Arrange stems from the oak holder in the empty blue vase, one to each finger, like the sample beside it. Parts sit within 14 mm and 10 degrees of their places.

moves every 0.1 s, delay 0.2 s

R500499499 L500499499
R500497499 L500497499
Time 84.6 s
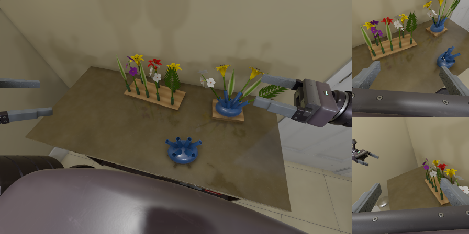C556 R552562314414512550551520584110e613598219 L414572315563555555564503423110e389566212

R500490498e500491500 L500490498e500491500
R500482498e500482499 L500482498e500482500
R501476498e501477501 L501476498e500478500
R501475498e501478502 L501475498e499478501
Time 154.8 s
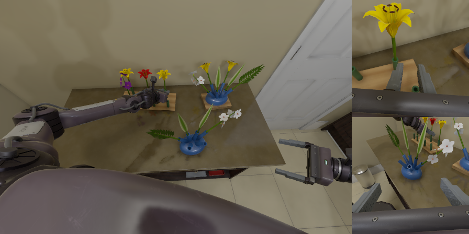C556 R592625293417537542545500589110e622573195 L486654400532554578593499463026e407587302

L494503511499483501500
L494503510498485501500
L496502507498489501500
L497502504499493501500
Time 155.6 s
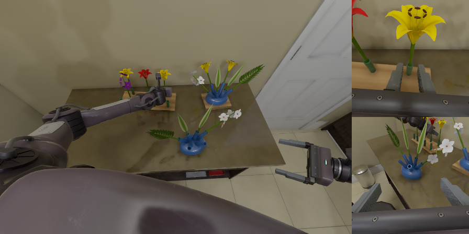C556 R592625293417537542545500589110e622573195 L483656407504557582600500495026e417593305

L499502504
L500506509
L501510514500501500500
L501512516
L500511516
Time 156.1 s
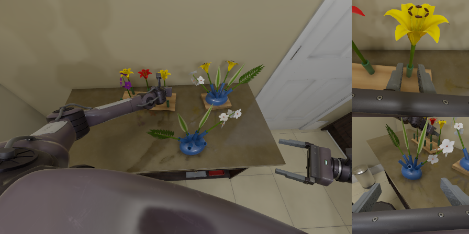C556 R592625293417537542545500589110e622573195 L483659411505557582600500494026e421594306

L500509514
L499506510
L499504505
hold
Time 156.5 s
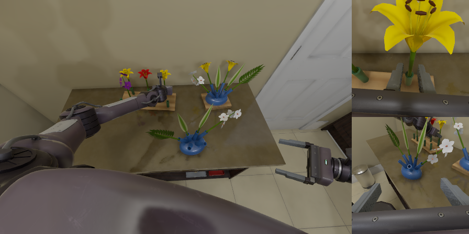C556 R592625293417537542545500589110e622573195 L484663418505557582600500494026e428594308

hold
L498499499500500500482
hold
hold
hold
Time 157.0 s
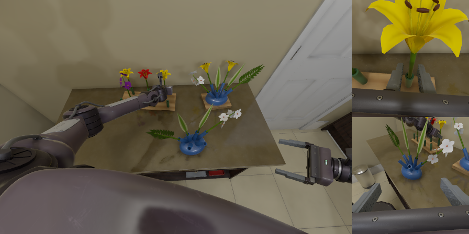C556 R592625293417537542545500589110e622573195 L484664418505557582600500494026e429595309

hold
hold
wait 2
L499492499
L499485499
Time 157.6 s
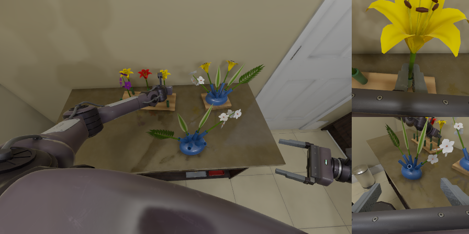C556 R592625293417537542545500589110e622573195 L484664418505557582600500494007e429595309

L499477500
L499471499
L499468499
L499469498e491496500
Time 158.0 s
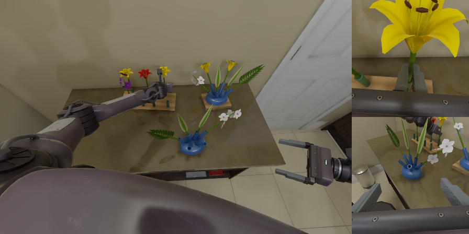C556 R592625293417537542545500589110e622573195 L484655418505557582600500494007e424592309

L502469489498504501500
L504470478496508502500
L507468469495510502500
L511468462493512502500
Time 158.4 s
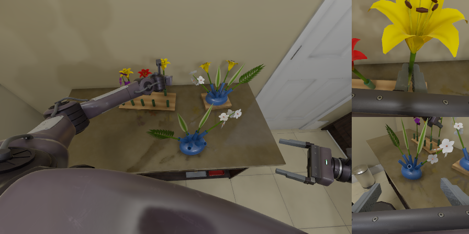C556 R592624293417537542545500589110e622573195 L485643415508559580599501490007e419590308

L513470458493512502500
L515472457493513502500
L517474457493513502500
L519476456494513501500
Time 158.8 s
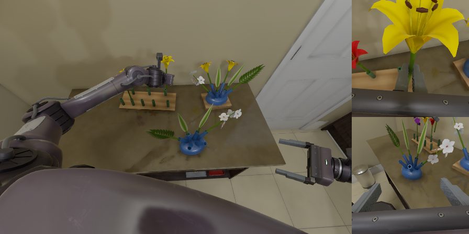C556 R592624293417537542545500589110e622573195 L491627396521567571595503470007e409586305

L521478455494513501500
L523480454495513501500
L525482454496513501500
L526485454497513501500
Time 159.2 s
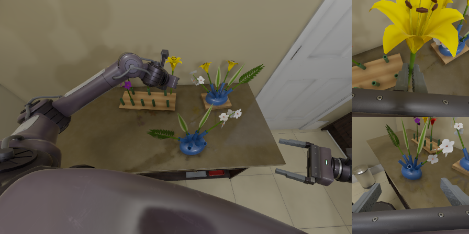C556 R592624293417537542545500589110e622573195 L500618377532573561588502452007e409585306

L528488454498513502500
L530491454500513502500e514493513
L531495455501512502500e514489515
L530499457502511502500
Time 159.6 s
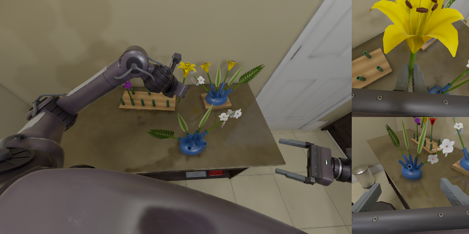C556 R592624293417537542545500589110e622573195 L513612357541575552576503436007e414583310

L530504458504510503500
L531508459506509504500
L531512461508508504500
L530516463509506505500
